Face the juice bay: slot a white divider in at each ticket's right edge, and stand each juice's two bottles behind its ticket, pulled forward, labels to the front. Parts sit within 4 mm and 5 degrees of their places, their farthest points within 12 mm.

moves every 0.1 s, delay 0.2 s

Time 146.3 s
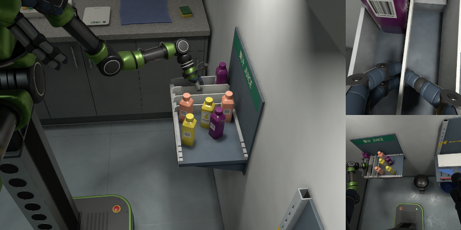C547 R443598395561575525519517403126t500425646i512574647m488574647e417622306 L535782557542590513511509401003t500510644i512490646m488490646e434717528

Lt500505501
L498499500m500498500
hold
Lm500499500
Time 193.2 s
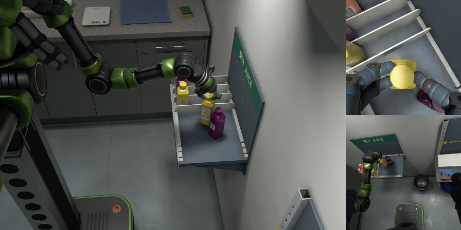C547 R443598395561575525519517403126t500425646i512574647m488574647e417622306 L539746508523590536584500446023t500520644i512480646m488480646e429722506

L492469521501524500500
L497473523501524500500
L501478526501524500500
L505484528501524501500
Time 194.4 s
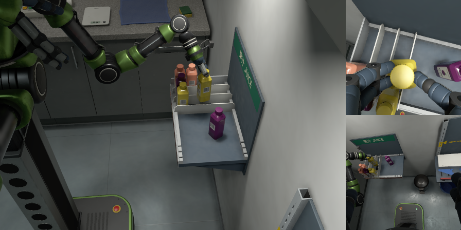C547 R443598395561575525519517403126t500425646i512574647m488574647e417622306 L533733530541591509516502401023t500520644i512480646m488480646e433719520

L486508506499515502500
L493506503499509501500
hold
L498500501500502501500
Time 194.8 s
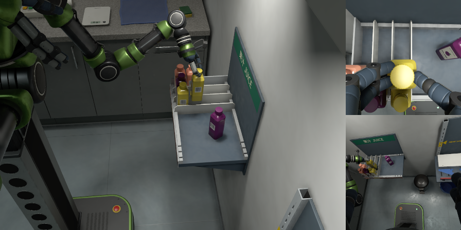C547 R443598395561575525519517403126t500425646i512574647m488574647e417622306 L528736532540592500497501400023t500520644i512480646m488480646e432719522

hold
hold
hold
L498511501501499499500
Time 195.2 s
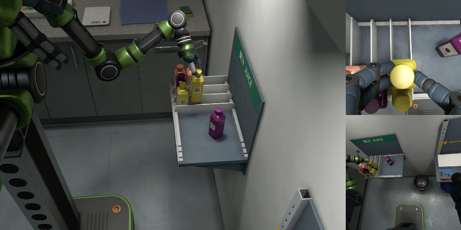C547 R443598395561575525519517403126t500425646i512574647m488574647e417622306 L528736532539592499495501400023t500520644i512480646m488480646e433719522

L498523502
L497535501501499499500
L496537501
L495531500
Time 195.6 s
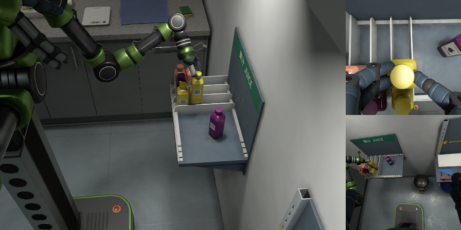C547 R443598395561575525519517403126t500425646i512574647m488574647e417622306 L528743533540592500496502400023t500520644i512480646m488480646e430720521

L493523500t500484494i500515494
L493514501
L493509501
hold
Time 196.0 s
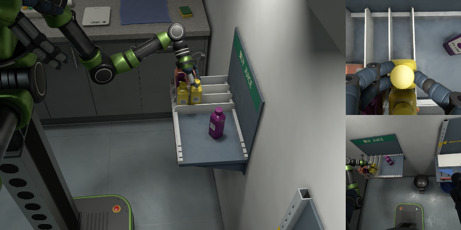C547 R443598395561575525519517403126t500425646i512574647m488574647e417622306 L527752532540592501496502400023t500520644i512480646m488480646e427722520

hold
L498499500
hold
hold
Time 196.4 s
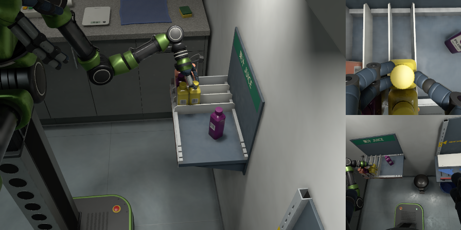C547 R443598395561575525519517403126t500425646i512574647m488574647e417622306 L526753532540592501496502400023t500520644i512480646m488480646e426722520

Lt500512500i500492500m500492500
Lt500511499i500493499
Lt500511499m500493499
L498500501t500507500i500493499m500492500
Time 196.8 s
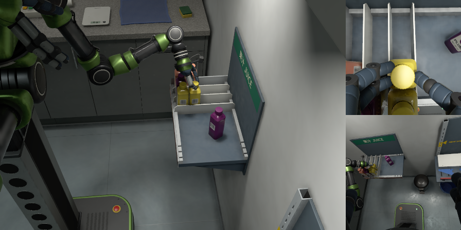C547 R443598395561575525519517403126t500425646i512574647m488574647e417622306 L526753532540592501496502400033t500527644i512476646m488476646e425722520

Lt500501501i500494500m500496500
Li500496501m500498501
Lt500498501i500499501
L499500501
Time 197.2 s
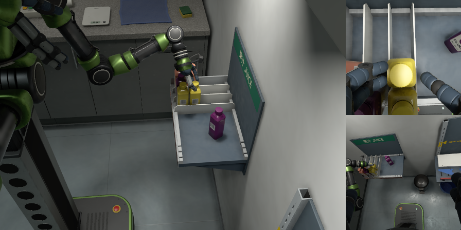C547 R442598395561575525519517403126t500425646i512574647m488574647e417622306 L525753532540592501496502400045t500532644i512470645m488470646e425722520

Lt500499501i500501501
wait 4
L499487501t500501500
L500475499502500500500
L505469491506503500500
